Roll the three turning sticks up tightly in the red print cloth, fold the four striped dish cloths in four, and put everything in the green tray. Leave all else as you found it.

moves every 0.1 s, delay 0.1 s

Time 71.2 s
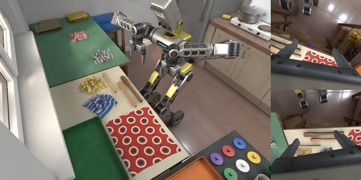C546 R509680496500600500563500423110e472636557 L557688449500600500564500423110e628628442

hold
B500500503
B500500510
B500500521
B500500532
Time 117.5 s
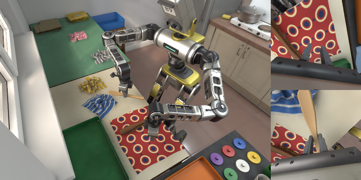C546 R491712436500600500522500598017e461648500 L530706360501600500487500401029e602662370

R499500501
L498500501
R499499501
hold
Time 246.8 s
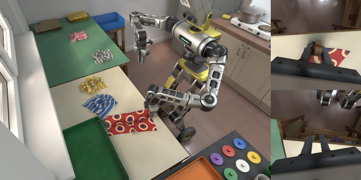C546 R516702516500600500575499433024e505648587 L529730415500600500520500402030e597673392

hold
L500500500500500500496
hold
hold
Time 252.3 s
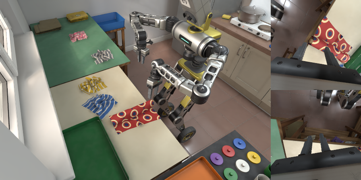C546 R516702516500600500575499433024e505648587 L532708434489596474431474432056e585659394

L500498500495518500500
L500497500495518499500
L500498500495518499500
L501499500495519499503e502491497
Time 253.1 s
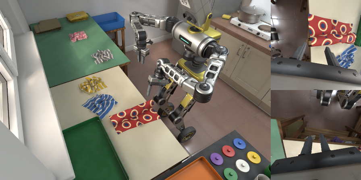C546 R516702516500600500575499433024e505648587 L532706434475592469407468483059e587655392

L501500500495518499500
L500499500494518499500
L500499500494518499500
L501500500495518499500
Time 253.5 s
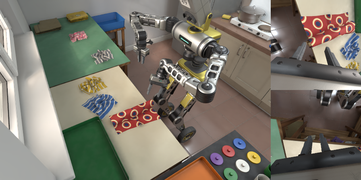C546 R516702516500600500575499433024e505648587 L532706435467589469406469511059e589653390

L501500500495519499500
L500500500495519499500
L500499500495518499500
L501499500495518500500
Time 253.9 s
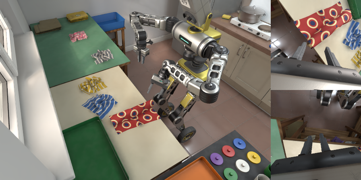C546 R516702516500600500575499433024e505648587 L533706435461588473412473539059e592651389

L501500501494518500500
L501501501492516499500
L501501501488514500500
L501500501486513501503
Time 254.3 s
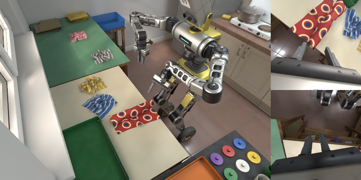C546 R516702516500600500575499433024e505648587 L533706435454584472424479562059e594650388

L501501501485512501500
L501502501485512500500
L501503501486512500500
L502503500486512501500e491496505
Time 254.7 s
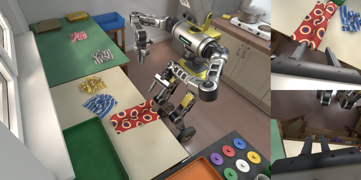C546 R516702516500600500575499433024e505648587 L533707435447577464438494578062e589650390

L502503501485512501500
L502503501485512501503
L502504501486513501500
L502504501486513501500
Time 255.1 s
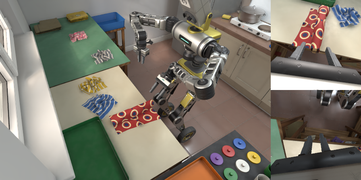C546 R516702516500600500575499433024e505648587 L534708436439567458453511588065e586649392

L502504501485512501500
L502505501485512500500
L502505501486512500500
L502505501486512501503
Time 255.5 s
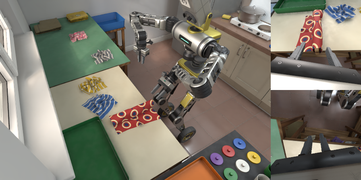C546 R516702516500600500575499433024e505648587 L535710436430557457469530590065e582649395

L502505501485512501500
L502505501484510500500e494511505
L501505501483507499500e497522505
L502507501482505498500e498528506
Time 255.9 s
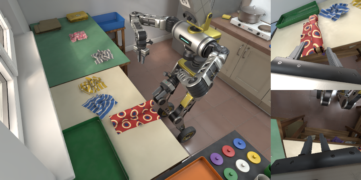C546 R516702516500600500575499433024e505648587 L536712436424547455482551584068e579653397

L502508502481505498500e499529506
L503510502481505499503e500530508
L503511502482504499500e501528508
L503511502482504499500e502526508
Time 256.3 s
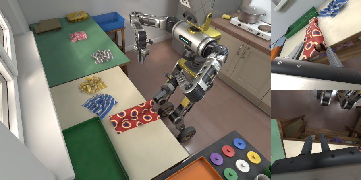C546 R516702516500600500575499433024e505648587 L537716437421535449489573568071e579666400

L502511502482504498500e510529504
L503511501481505498500e518532502
L503510501481505498500e520530502
L502510502481505499503e516525504
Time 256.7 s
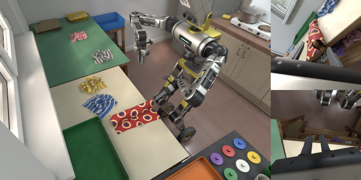C546 R516702516500600500575499433024e505648587 L538721438418522447494589546071e585678402

L502510502482505499500e511519505
L502508501482505498500e509514504
L501507501482504498500e509512503
L501505500481504499500e511512502
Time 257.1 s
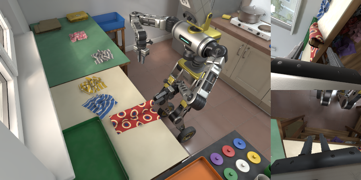C546 R516702516500600500575499433024e505648587 L539725438415509448498598520074e589685404

L501504500481505499500e513511500
L501502500486504499500e511508499
L500501501494502499500
hold
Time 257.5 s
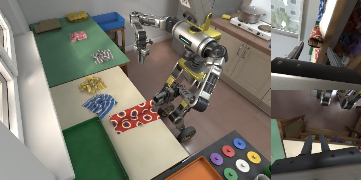C546 R516702516500600500575499433024e505648587 L539726439412500452500600500074e593689404

L500500500500500500500
hold
L498500499
L494500497e505500498
L490499494500500500496e508500496
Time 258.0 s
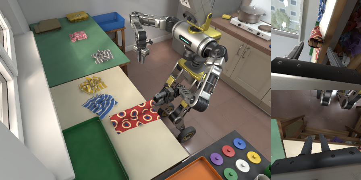C546 R516702516500600500575499433024e505648587 L538726438412500452500600500074e594689403

L487499492e510500495
L486499493e509501496
L489499494e507501497
L493499496e504500498
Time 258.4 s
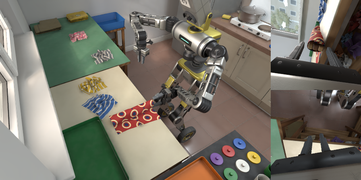C546 R516702516500600500575499433024e505648587 L533725435412500452500600500070e597689402

hold
L499500499500500500497
hold
L500500500500500500460
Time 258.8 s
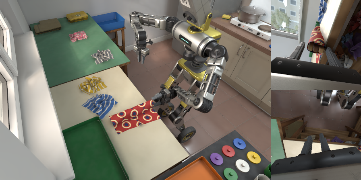C546 R516702516500600500575499433024e505648587 L532725435412500452500600500067e598689401

L500500500500500500460
L500500500500500500490
L500502500500500499490
L500500500501500500490
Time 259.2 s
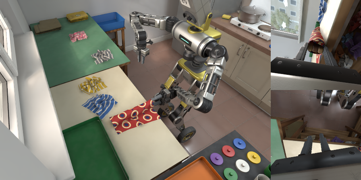C546 R516702516500600500575499433024e505648587 L532725435412500452500600499048e598689401

L500500500501500500490
hold
hold
hold
hold
hold
hold
hold
L500501500
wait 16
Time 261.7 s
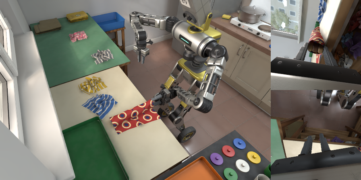C546 R516702516500600500575499433024e505648587 L532725435412500452501600499048e598689401

hold
hold
hold
hold
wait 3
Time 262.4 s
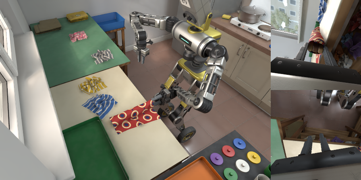C546 R516702516500600500575499433024e505648587 L532725435412500452500600500048e598689401

L500500499507500504500e511505499
L501499497514500508500
L502500497517500509500
L501500497517500509500
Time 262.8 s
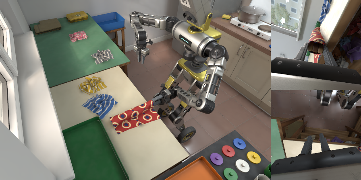C546 R516702516500600500575499433024e505648587 L532724434413500452491598515048e602690401

L502501497517500509500
L502501497518500509500
L502502497518500509500
L501502497518500509500
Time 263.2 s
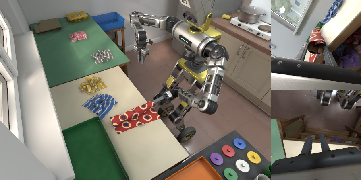C546 R516702516500600500575499433024e505648587 L533724432413499451477590538048e605691400

L501502497518500508500
L502502497518500508500
L502503498518500509500
L501503498518500510500
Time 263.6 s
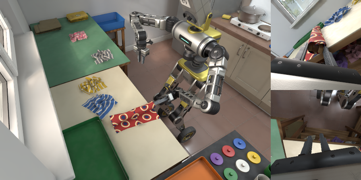C546 R516702516500600500575499433024e505648587 L534725431412500452467573559048e609692400

L501502497518500510500
L502503497517500509500
L502503497517499509500
L502503498517499509500
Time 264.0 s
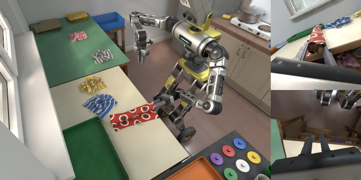C546 R516702516500600500575499433024e505648587 L534726430412500452459551576048e612693399

L502503498517499509500
L501502497517499510500e502501500
L501502497517499510500
L501500497516499510500
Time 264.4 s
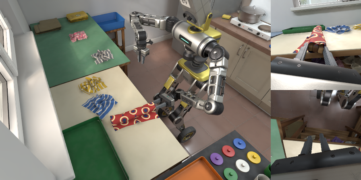C546 R516702516500600500575499433024e505648587 L535727429412501452454524585048e614693399

L501500498516499510500
L501499498516499510500
L501499497516499510500
L502498497516499510500
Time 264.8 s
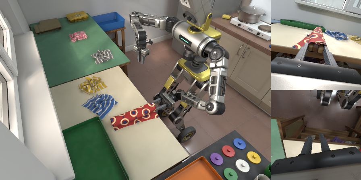C546 R516702516500600500575499433024e505648587 L535727428412501453453496588048e617693399

L502498497517499510500
L501496497517498510500
L501496498516498510500e501500500
L502497498516498510500e501499499
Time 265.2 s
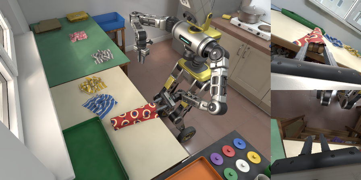C546 R516702516500600500575499433024e505648587 L536726427412501452454468583048e619693399

L502497497516499511500
L502498497516499510500
L501498497516499510500
L501498497517499510500
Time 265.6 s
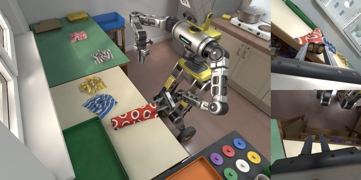C546 R516702516500600500575499433024e505648587 L536725426412500452461443572048e621693399

L502498496517499510500
L503498496516499509500
L502499497516499509500
L502499497517499510500
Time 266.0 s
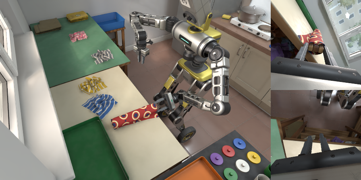C546 R516702516500600500575499433024e505648587 L537724424412500452470422555048e623693398

L502499497517499510500e503498498
L502499496516499509500
L501500496516499509500
L502501497517499509500
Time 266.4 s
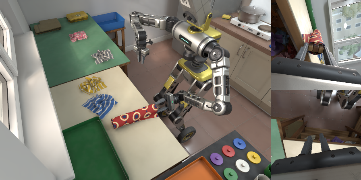C546 R516702516500600500575499433024e505648587 L538724423413500451481408533048e625692398

L502501497517499510500
L502501497517500510500
L502501496516500509500
L502501497515500508500
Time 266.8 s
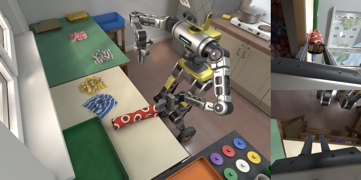C546 R516702516500600500575499433024e505648587 L539725421413500451495401509048e627692398

L501501499510500505500
hold
hold
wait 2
L500500500500501500510
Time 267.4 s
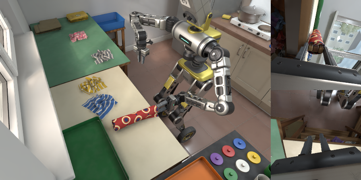C546 R516702516500600500575499433024e505648587 L539725421413500451500400500048e628692398

L500500500500501500509
L500500500500500500500
hold
hold
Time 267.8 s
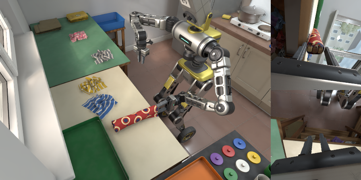C546 R516702516500600500575499433024e505648587 L539725421412500452500400500057e628692398

hold
L501500500500500500509
hold
hold
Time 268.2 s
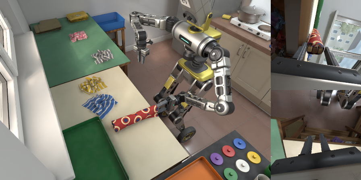C546 R516702516500600500575499433024e505648587 L539725421412500452500400500066e628692398

hold
L501500501
L506500504e500499499
L511499507
L514499508
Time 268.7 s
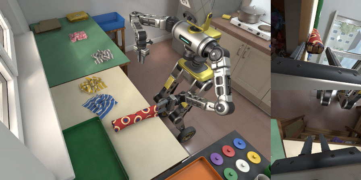C546 R516702516500600500575499433024e505648587 L541725422412500452500400500066e629692398

L513499507
L508499504
hold
hold
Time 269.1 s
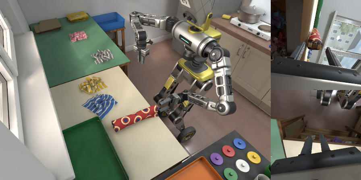C546 R516702516500600500575499433024e505648587 L545724425412500452500400500066e631692398

L499500501501500500496
L495497506507499497500
L490492512514499494495
L485487518517498492500
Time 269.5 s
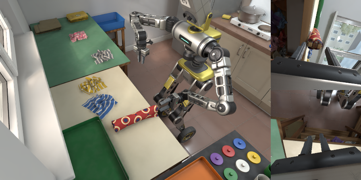C546 R516702516500600500575499433024e505648587 L544724426413506451497400493057e630692398

L483486521518498492497
R499500499 L483486519518497493500e479507505
R498500498500499500500 L485488513517496494497e478506505
R494499494 L485489508517494495500e479506506
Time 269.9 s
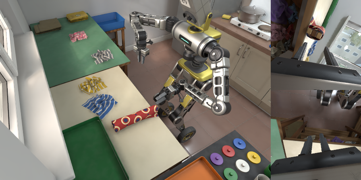C546 R516702515500600500575499433024e505648587 L537718434417528452487406468051e622695401

R489499490500498500503 L485490505517493495500
R485499486500498500500 L484491503517493495500
R481499483500498500500 L483492501516492495495
R478499480500498500500 L483492500516492496500
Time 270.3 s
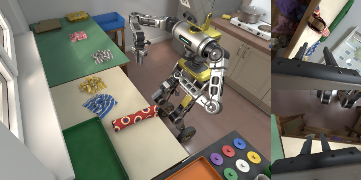C546 R511702511501600500576499435027e503648582 L530713436424546454485419444046e613698404

R476499479500498501500 L483492499517492496500
R476498478500498501500 L483492498517492495500
R476498478 L484493498517492495495
R478499479500498500500 L485494499517493495500
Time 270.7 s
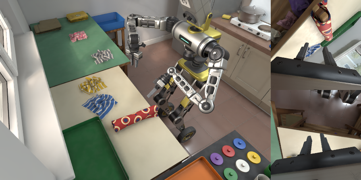C546 R501701502500600500578500438027e500648573 L523710436434562459487436424041e604699408

R480500481 L486495500516492496500
R482500483 L488495501514490496500
R484500485500499501500e497495483 L490495501513488496497
R485500485500498501500e498496484 L490495501511486495500e476499514
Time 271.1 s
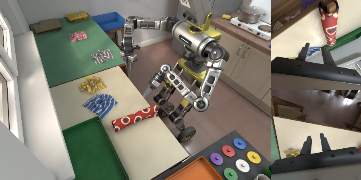C546 R492701494500600500579500439027e498648565 L517708436443575466495456411038e596699413

R485500485 L490496502510485495500e475497515
R484501485499499500500 L490496502509484495500
R484502485 L491497502509484495500
R485501484500499500500 L491496502509485496500e479490509
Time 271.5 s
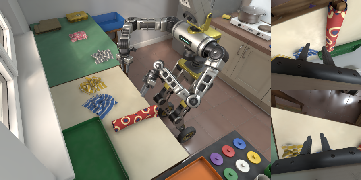C546 R485701488500600500581500441027e498648558 L513706436457584467513469406038e585698420

R485501485 L491496502510485496497e480478494
R486501485500499500500 L492496501510484495500e480470486
R486502486 L492497501509484495500e482472488
R486502486500499501500 L492497502509484495500e484477494
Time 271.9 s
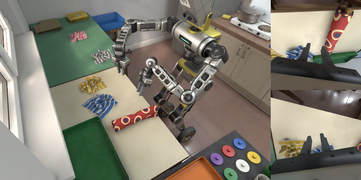C546 R479702481501600500581500442027e498648550 L510704437471591471533481408035e577688417

R487502487500499501500 L492497502510484496500e486481498
R488501487 L493497502510485496500e488484499
R489502488500499500500 L494498501510485495496e490487501
R490502490 L495498501510485495500e491488502
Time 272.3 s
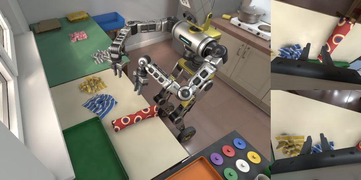C546 R474703476500600500582500443027e499648542 L506703438483596478553490416035e571680416

R491501491500499500500 L495498501510484496500e492489502
R493501493 L496498501509484496500e493491502
R494501494499499501500 L497499501509485495500e494490500
R496501496499498501500 L498499501510485495500e496489497
